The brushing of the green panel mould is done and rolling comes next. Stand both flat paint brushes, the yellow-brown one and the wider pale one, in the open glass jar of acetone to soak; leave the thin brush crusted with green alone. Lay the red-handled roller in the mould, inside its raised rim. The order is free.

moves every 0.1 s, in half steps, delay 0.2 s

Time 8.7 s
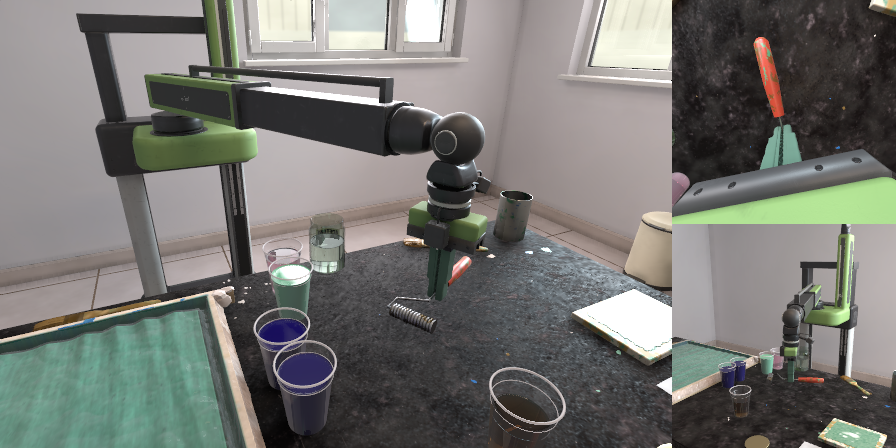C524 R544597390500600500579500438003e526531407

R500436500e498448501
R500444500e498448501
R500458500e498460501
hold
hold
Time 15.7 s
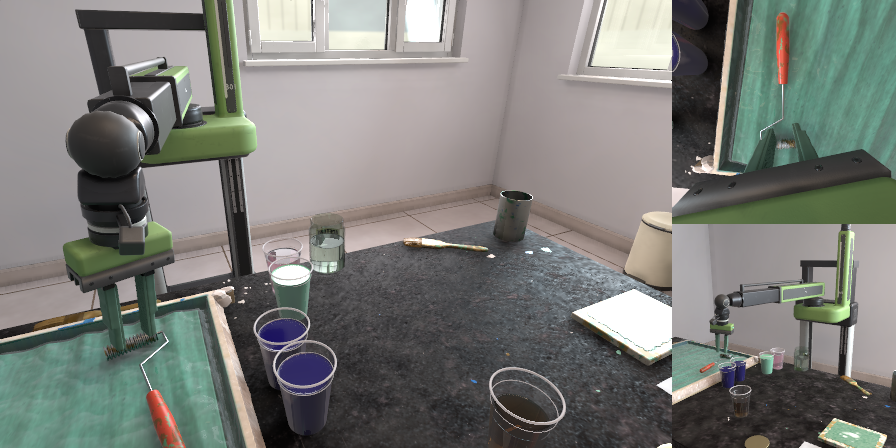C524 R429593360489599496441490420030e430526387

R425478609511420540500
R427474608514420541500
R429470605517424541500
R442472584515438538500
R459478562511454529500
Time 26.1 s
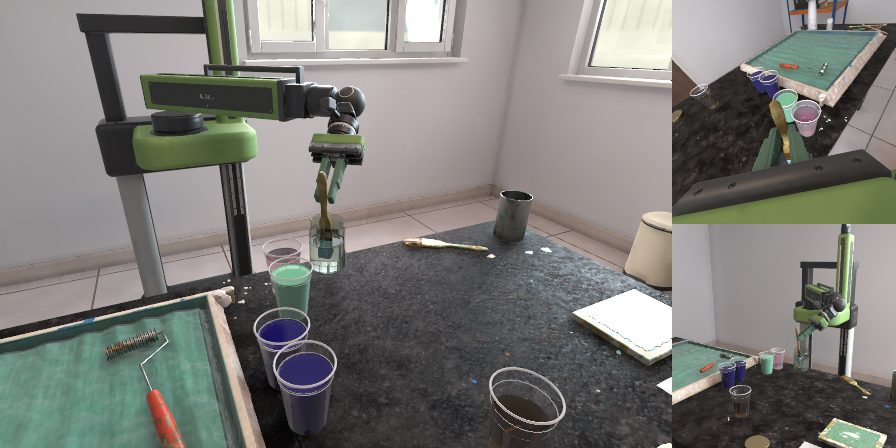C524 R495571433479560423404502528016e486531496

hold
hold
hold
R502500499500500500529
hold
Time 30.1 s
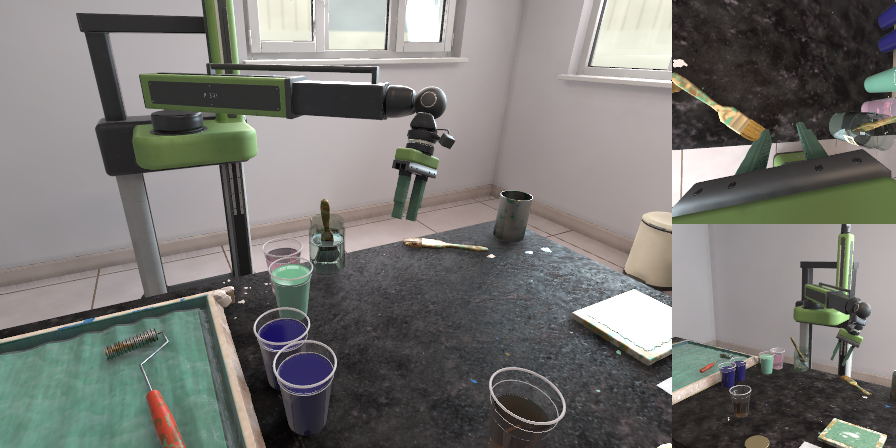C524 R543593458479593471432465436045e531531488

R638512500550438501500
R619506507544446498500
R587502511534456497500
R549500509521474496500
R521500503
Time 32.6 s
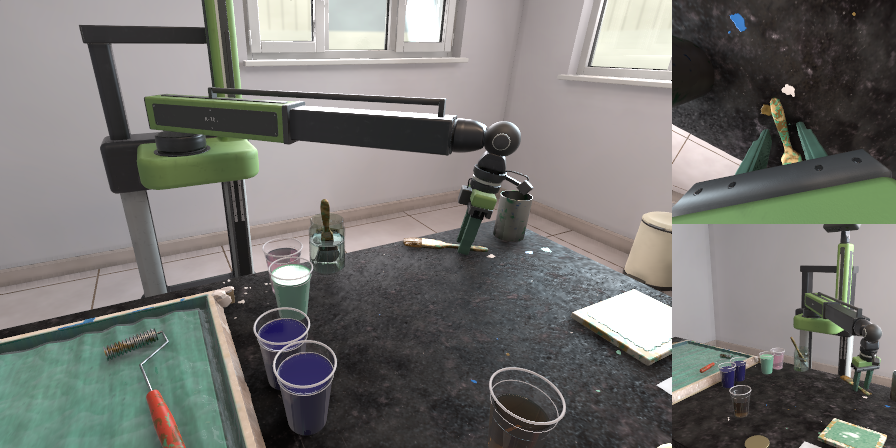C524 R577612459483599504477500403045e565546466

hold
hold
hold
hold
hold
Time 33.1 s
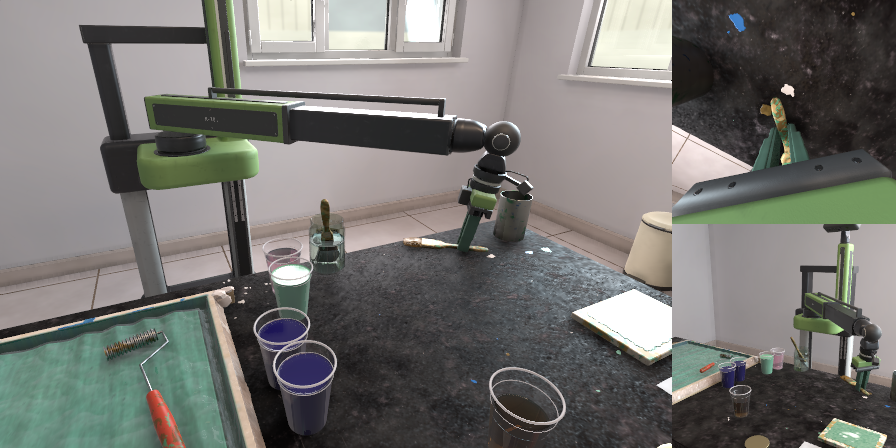C524 R577612458483599504477500403016e565546466

hold
hold
hold
hold
R500496500
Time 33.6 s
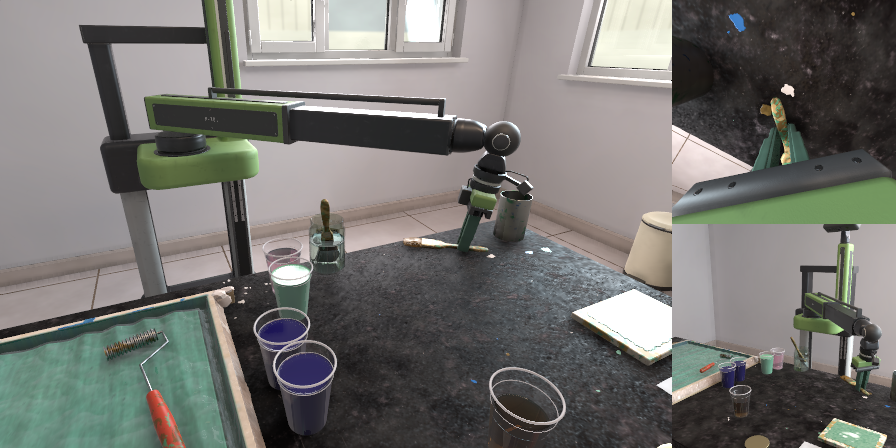C524 R577612458483599504477500403016e565546466

R500486500e501486502
R500468500e501470502
R500452500e503456501
R500436500e507448500
R500434500e507446500
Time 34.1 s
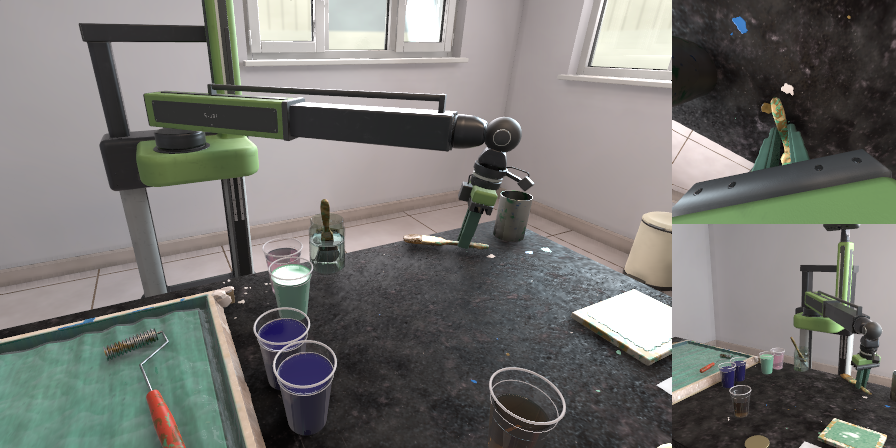C524 R577608458483599504477500403016e565543466

R500432500e507446500
R500434500e504446500
R500434500e503448501
R500434500e503448501
R500440500e498448501
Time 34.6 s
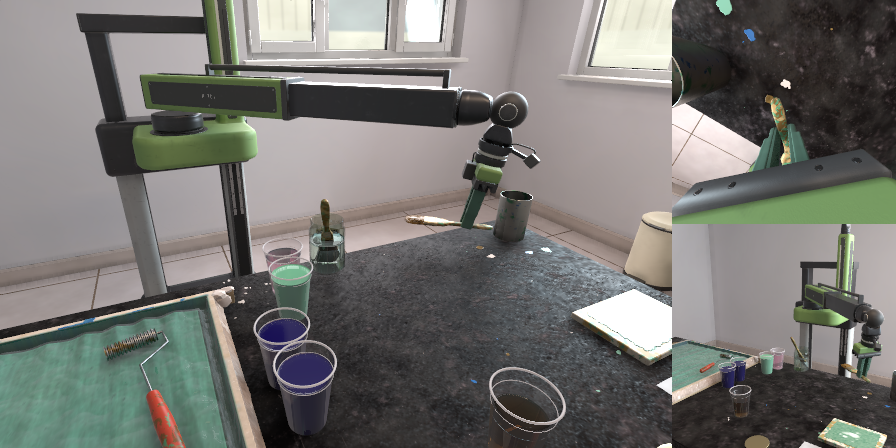C524 R577596458482598504477500403016e566531465

R500450500e495450503
hold
hold
hold
hold
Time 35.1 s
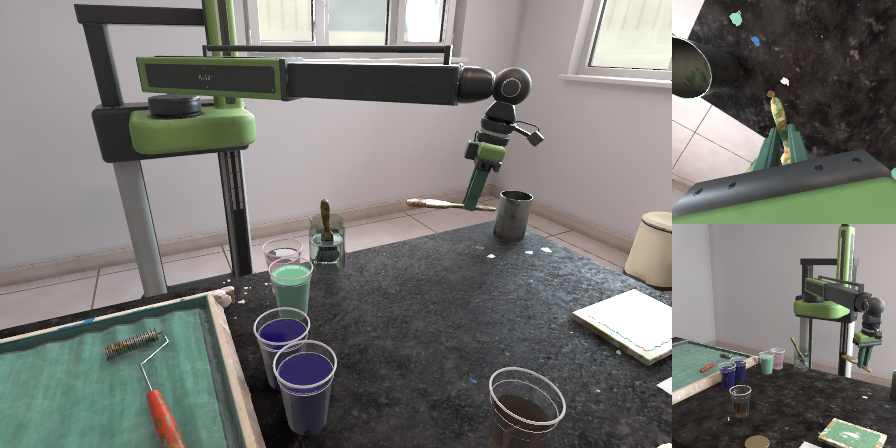C524 R577585459483599504477500403016e565520466

hold
R471498492488514503500
R441498486473528503500
R408492485457542504500
R391486493449546502500
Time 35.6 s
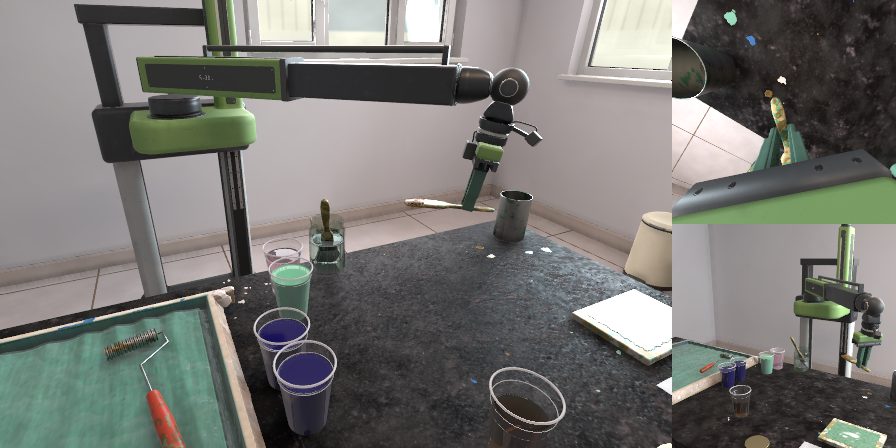C524 R574586458483598501472496404016e564520466

R387480506447546498500
R391474515446544494500
R398468522449540490500
R403464526449536487500
R408458528449534483500
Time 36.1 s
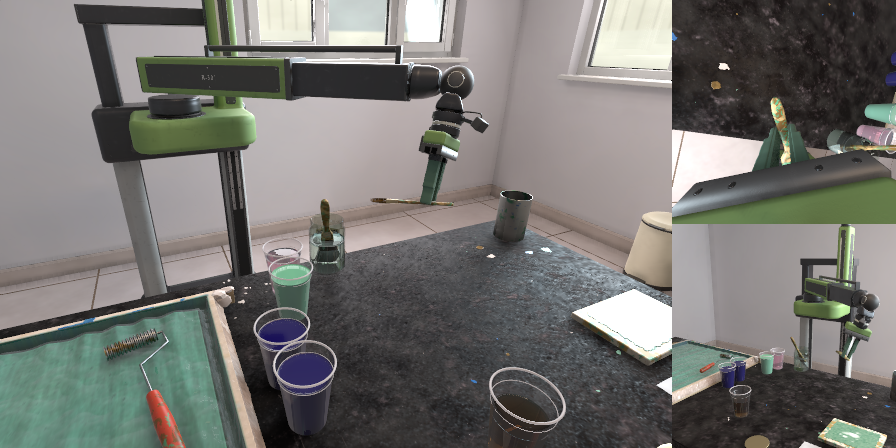C524 R551582458480593470442464427016e543520484

R412452525447534477500
R412442518446534471500
R408432509442534466500
R404420488437536457500
R401408464436538451500
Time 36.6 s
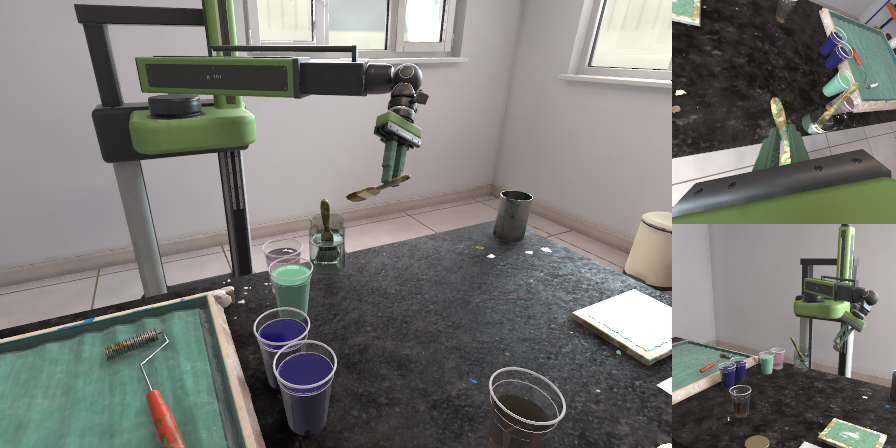C524 R530572463483578439419454464016e520520508

R400406436439540449500
R402410413444538453500
R407418396450538459500
R416426390457534466500
R431442404467528474500
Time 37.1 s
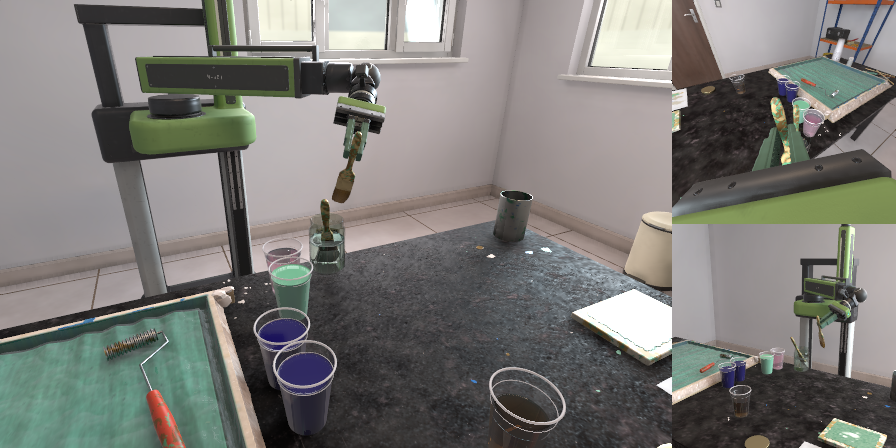C524 R508553452484549414402482508016e496520516

R449460428477520482500
R473476458487512491500
hold
R498496494
hold
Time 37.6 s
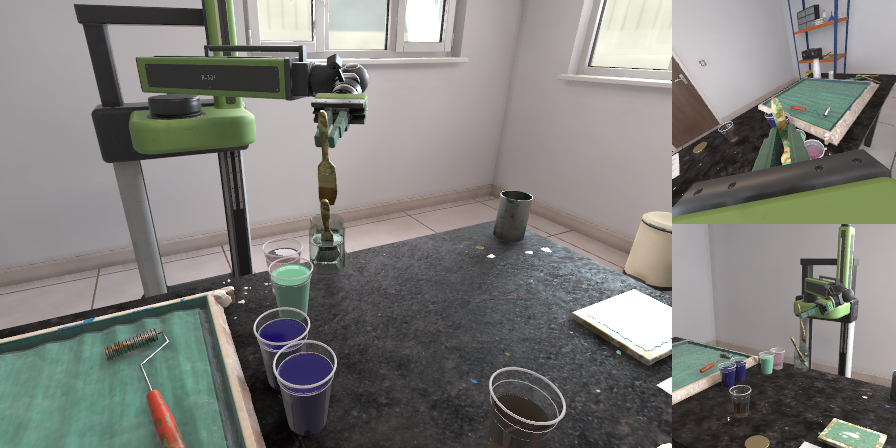C524 R495542435476534409404502526016e488520505

hold
R500504500
R500512500e500512500
R500526500e500528500
R500544500e502542499
R500556500e501550497
R500564500e501554497
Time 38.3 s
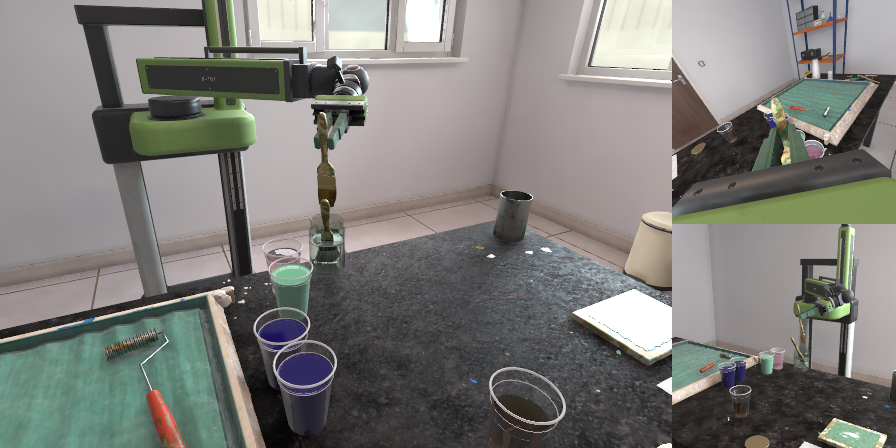C524 R495544435475534409404501527016e488521504

R500564500e501554497
R500562500e501554497
R500560500e501552497
R500558500e502552499
R500556500e502552499
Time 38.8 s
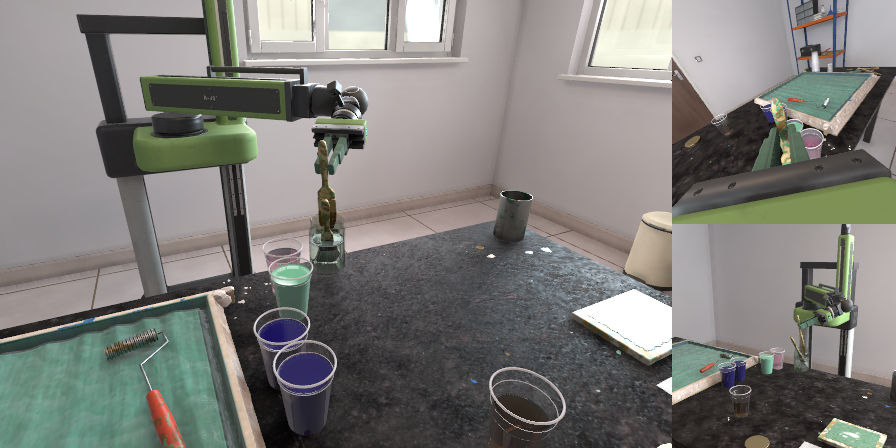C524 R495557435476535410404501527016e488534504

R500558500e502552499
R500558500e502552499
R502558499e502552499
R502552499e502552499
R499542498e501550502
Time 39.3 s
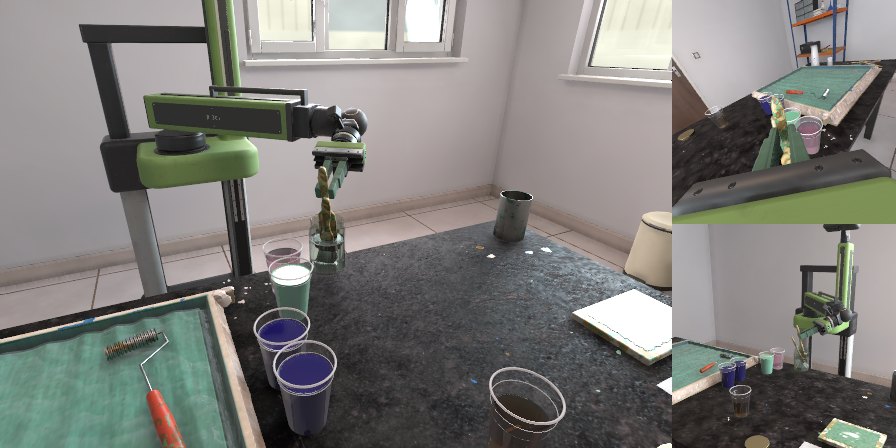C524 R495570435476536410404501527016e488546504

R500526500e501534502
hold
R500502500
hold
hold
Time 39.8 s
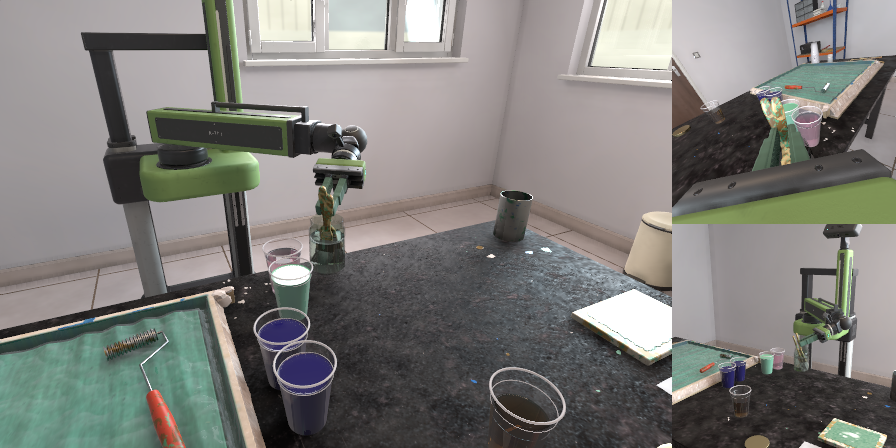C524 R495578435475534409404501527016e488555504

R500500500500500500526
hold
hold
hold
R501500502
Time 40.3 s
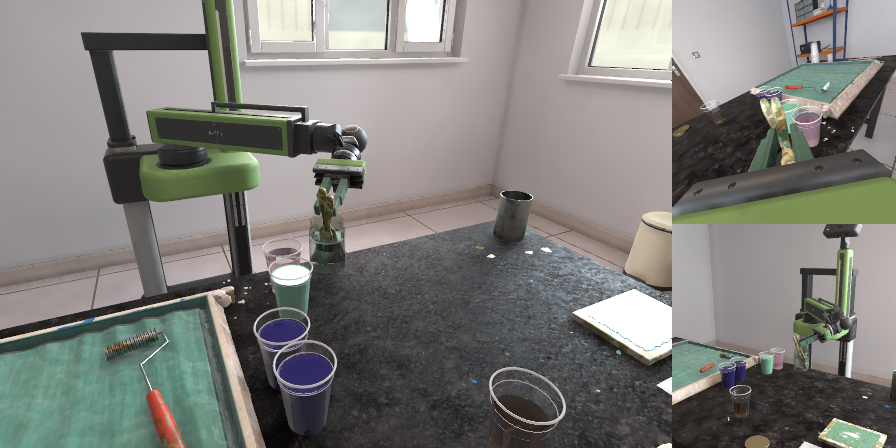C524 R495578435475534409404501527030e488555504

R503500512
R507500526
R513500546
R517496556497500499500
R515476557489500502500
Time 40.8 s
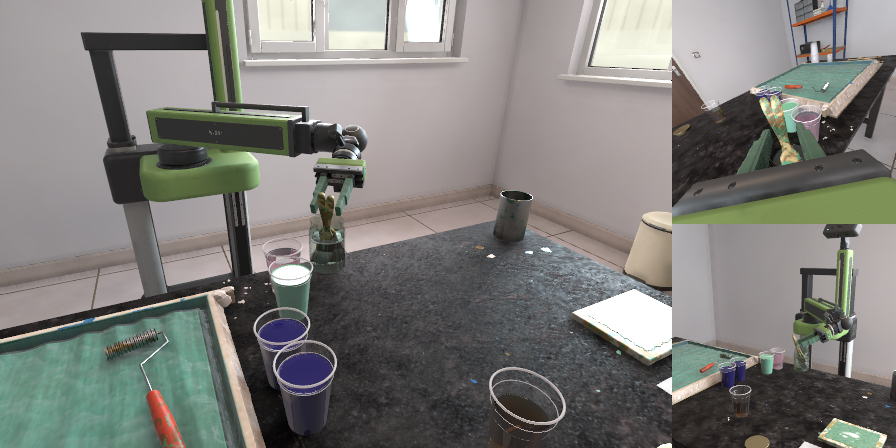C524 R496578437475534409404501527042e489555506

R514452552478500507500
R516430554470502509500
R516418559466502510500
R514426552469502508500
R511442540475500506500
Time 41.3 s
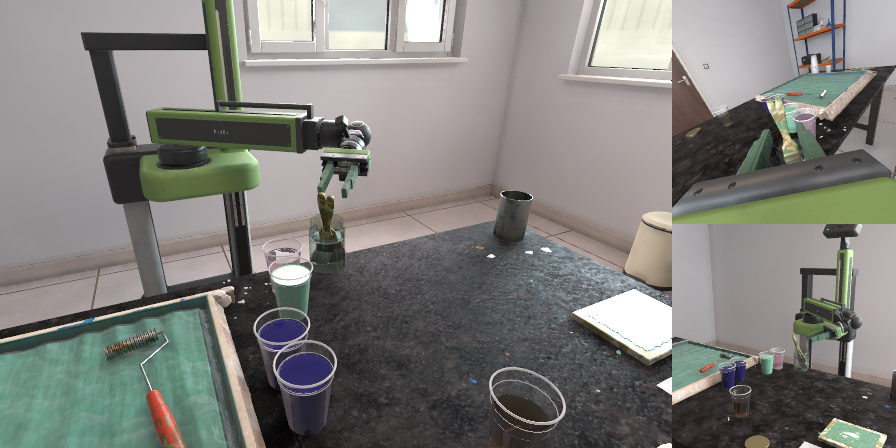C524 R499573448475526407404501526042e492555518

R507466522
R504482510492500503500
hold
hold
hold
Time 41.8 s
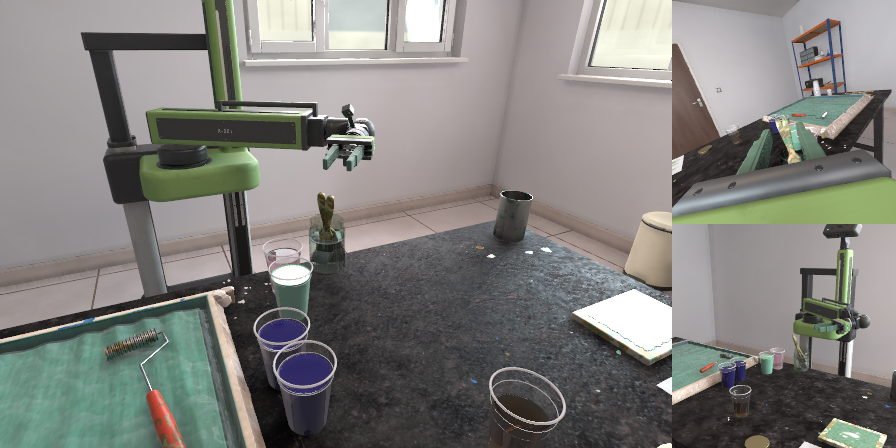C524 R502560457474507404404501526042e495555526

hold
hold
hold
hold
hold
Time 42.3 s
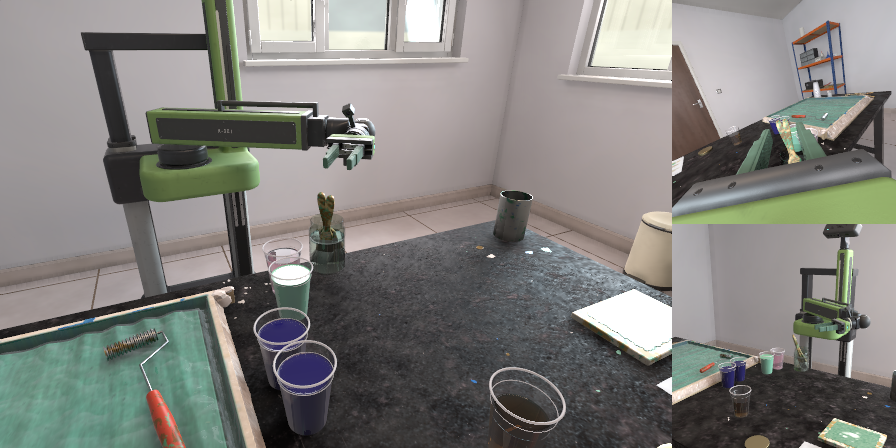C524 R502560457474507404404501527042e495555526

hold
hold
hold
hold
hold
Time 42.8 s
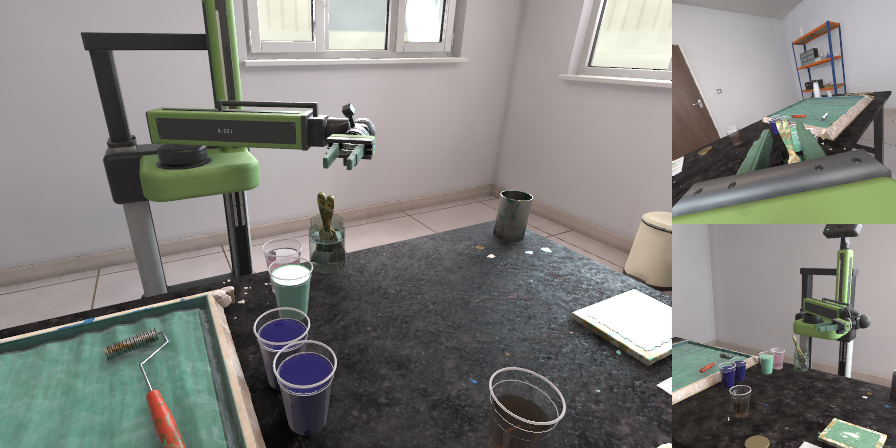C524 R502560457474507404404501527042e495555526

done
